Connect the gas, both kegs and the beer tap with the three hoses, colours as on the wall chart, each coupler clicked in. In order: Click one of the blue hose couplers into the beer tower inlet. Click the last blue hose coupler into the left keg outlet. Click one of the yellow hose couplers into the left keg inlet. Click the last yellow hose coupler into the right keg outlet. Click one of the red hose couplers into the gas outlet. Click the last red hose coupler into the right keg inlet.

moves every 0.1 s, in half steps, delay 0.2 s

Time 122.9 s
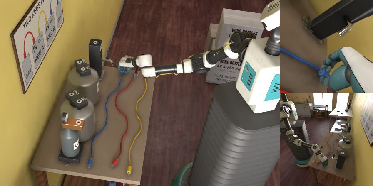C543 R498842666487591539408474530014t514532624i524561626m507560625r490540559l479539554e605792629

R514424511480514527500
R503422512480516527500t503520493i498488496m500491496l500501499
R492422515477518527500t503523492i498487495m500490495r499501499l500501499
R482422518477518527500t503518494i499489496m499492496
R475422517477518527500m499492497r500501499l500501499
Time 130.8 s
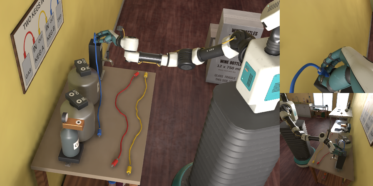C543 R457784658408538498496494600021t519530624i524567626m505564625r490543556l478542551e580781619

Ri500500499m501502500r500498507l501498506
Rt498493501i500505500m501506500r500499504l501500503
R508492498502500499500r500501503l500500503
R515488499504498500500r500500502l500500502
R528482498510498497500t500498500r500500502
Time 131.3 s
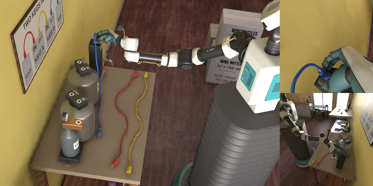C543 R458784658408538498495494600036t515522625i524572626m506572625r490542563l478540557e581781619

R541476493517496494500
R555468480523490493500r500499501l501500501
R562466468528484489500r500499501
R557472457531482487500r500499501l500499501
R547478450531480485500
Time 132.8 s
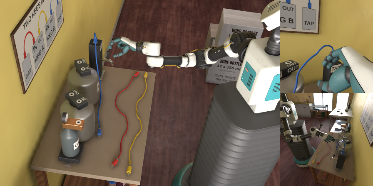C543 R482783626426567491444446562037t515521625i524573626m507573625r490540566l478539560e606791631

R510530424525472488500
R511532421525472488500
R512532419524472490500
R512532419524472490500
R511532417525472492500
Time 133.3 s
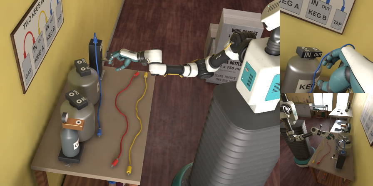C543 R485793604436577491425441531037t515521625i524573626m507573625r490540566l478539560e607799617

R510532415527472491500
R508534416527472491500
R508534416525472492500
R507534419525472492500
R505532420527472491500
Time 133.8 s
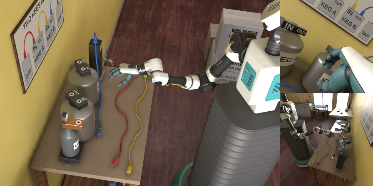C543 R487802585444582494417443501037t515521625i524573626m507573625r490540566l478539560e608805599

R504534420527472491500
R501536420524474490500
R497538421524474490500
R494540423527474491500
R488544426529474490500
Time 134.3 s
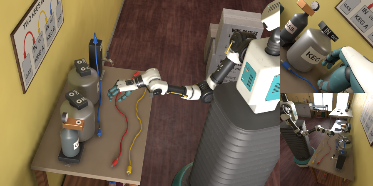C543 R487813562452588503417456465037t515521625i524573626m507573625r490540566l478539560e605805580

R483546428527474491500
R477548429529476490500
R473550435529478490500
R469546446526482494500
R468542458522486496500
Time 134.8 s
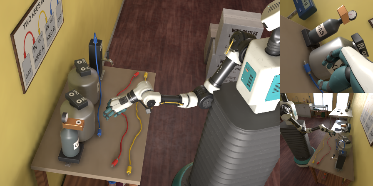C543 R481827545458589516425475439037t515521625i524573626m507573625r490540566l478539560e597799566

R474530470519490498500
R481520480513494500500
R490510489507496501500
hold
hold
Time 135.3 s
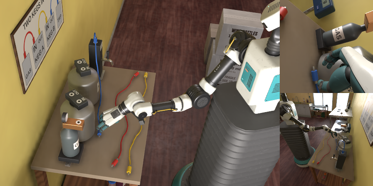C543 R476834539458587524429485431037t515521625i524573626m507573625r490540566l478539560e589792560

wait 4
R500496500
hold
hold
hold
R491522495499516503500
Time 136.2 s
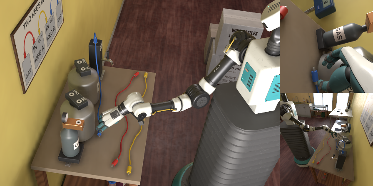C543 R475833539458587524429484431037t515521625i524573626m507573625r490540566l478539560e589792560

R480546492496526506500
R480550492495520504500
R486538498t500502500i499499500m500499500
R493524503t500501500
R499514503t500506500i500494500m500495500
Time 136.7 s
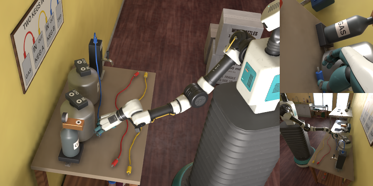C543 R471843538459587527421481441037t515521625i524573626m507573625r490540566l478539560e584788559

R502504504502502499500m500495500
R505502506502504495500t500505500i500494500m500495500
R508502507503504492500t500505500i500494500m500495500
R507500505504504494500t500504500i500494500m500495500
R506500504503502496500t500503500i500494500m500495500
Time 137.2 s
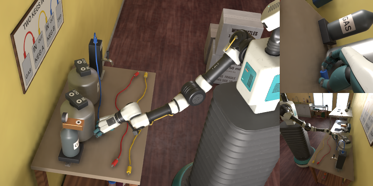C543 R471845540461588528420483443023t515529624i524566626m507567625r490540566l478539560e582786559

R504498503t500498500i500499500m500495500
Rt501503499i499497499m500498499
Rt502511497i499494498m499497498r500500498l501501498
Rt502517495i499492497m499494497r500500497
Rr500500497l501501497
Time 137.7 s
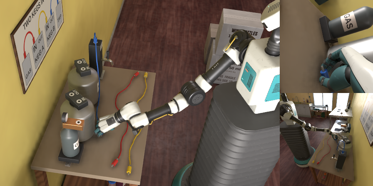C543 R472845540464588530419486443016t514531624i524561626m507562625r490540566l478539560e582786559

Rt501510497i499494498m500495498r500500497
Rr500500497l500500498
R506494499r500500497l500500498
R515490499499502498500r500500497l500500498
R525486506i499495499l500501498
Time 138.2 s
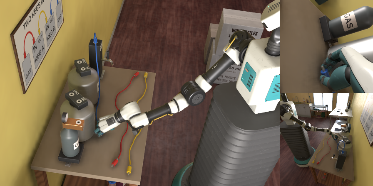C543 R472845541464588530419486443013t515533624i524560625m506562625r490540561l479540555e583787559

R533480517499504498500r500501497l500501498
R540482532497504499500
R542484546496504497500l500501498
R537494553498504496500t500510497r499501499
R524502550498506496500t500511497m500494498
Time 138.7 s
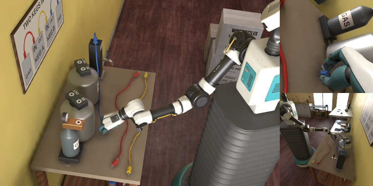C543 R479843545466589529417486446013t515533624i524560625m506562625r490541557l478541552e593795562

R517510539t500510497r500502499
R509510527499504498500
R506508513
R503502505
hold
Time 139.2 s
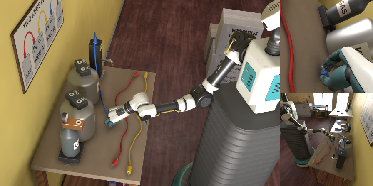C543 R484845556469591529415488449013t514533624i523560625m506562625r490543556l478542551e597799568

hold
hold
Rt501505499i500498499m500497499
Rt501500500i500499500m500499500
Rt500498500i500502500m500502500
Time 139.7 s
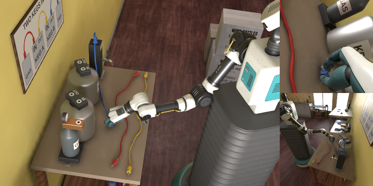C543 R484845557469591529415488449013t514533624i523560625m506562625r490543556l478542551e597799568

Rt500496500i500504500m500504500
Rt500490500i500512500m500511500r500499502l500499501
Rt500490500i500513500m500510500r500497503l500500503
Ri500508500m500506500r500498506l500499503
Rt501497500m500501500r500499504l501497504
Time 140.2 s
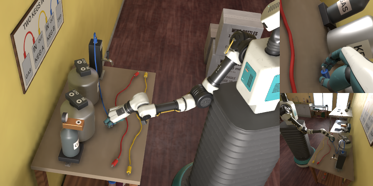C543 R484845557470591529415488449033t514524624i524571626m506572625r490541558l478541552e596799568

Rl501498505
Rr500500502
R504492498499500498500
R505484496497502499500r500500502l500500502
R505468496491502500500r500500502
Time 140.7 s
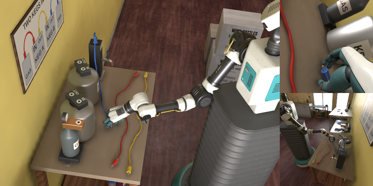C543 R484845557470591529415488449038t515521624i524573625m506573625r490540563l479539558e596799568

R505448497485504501500r500500502
R503430505478504500500r500500502
R497424512470504497500
R492432520467500492500
R487446524467496487500
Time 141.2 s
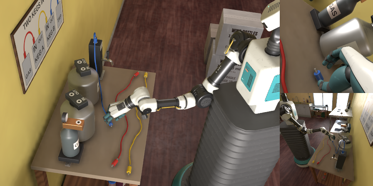C543 R485832557471595515413481455038t515521624i524573625m506573625r490540566l479539560e596800571

R487464524468492484500
R490474525469492482500
R493486523470490479500
R493492521470492479500
R494502519472494478500
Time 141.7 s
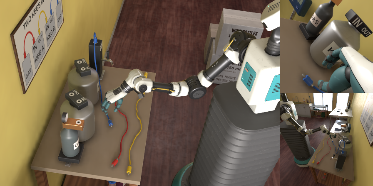C543 R482824562484598489413481456038t515521624i524573625m506573625r490540566l479539560e587795587

R495514518472496478500
R497524512473498480500
R500534509476500483500
R500538504480500487500
R502534504485500492500
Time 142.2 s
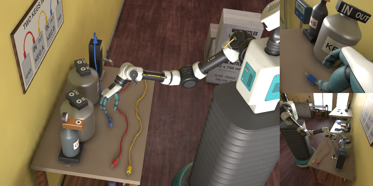C543 R481829565505593463411487456038t515521624i524573625m506573625r490540566l479539560e579788596

R503522501490500494500
hold
hold
hold
hold
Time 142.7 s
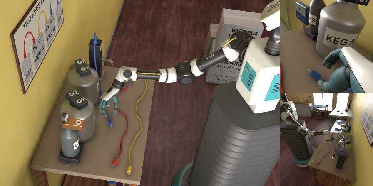C543 R481835566509589456411488457038t515521624i524573625m506573625r490540566l479539560e577786596

R504510498495510498500
R505524497489520496500
R507530497487526495500t500505499i500497499m500497499r500500499l500500499
R506528495487524495500t500504500i500495500m500495500r499500500l501500500
R505528487490516498500
R505526478t500502500i500496500m500496500
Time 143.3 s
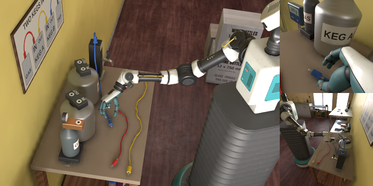C543 R481841565505585447405488473032t515524624i524571625m506570625r490540566l479539559e581790597

R503518479t500503500i500495500m500495500
R504510485i500495500m500495500
Rt500503500i500495500m500495500
R504498498t500503501i500495500m500495500
Rt500503500i500495500m500495500
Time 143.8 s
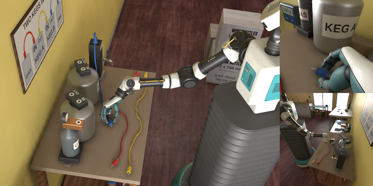C543 R482846561503584445404487475021t515527624i524563625m506563625r490540566l479539560e581790594

Rt500504500i500495500m500494500
Rt500502500i500499500m500499500
Rt501511497i499496498m499495497r500500499l500500499
Rt502521493i498491496m499491495r500500497l500500497
Rt502526490i498488495m499488494
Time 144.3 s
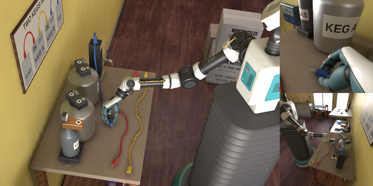C543 R482846561503584445404487475016t515529625i524560626m506561626r490540566l479539560e581790594

Rr500500497l501500497
R503492501503498501500t502524491i498487495m499487494r500500497l501501497
R503480501506496504500
R501460502512494507500t502521493i497489496m500489495r500501497l500501498
R500442504519490511500t502517495i498492498m500491497r500501497l500500498
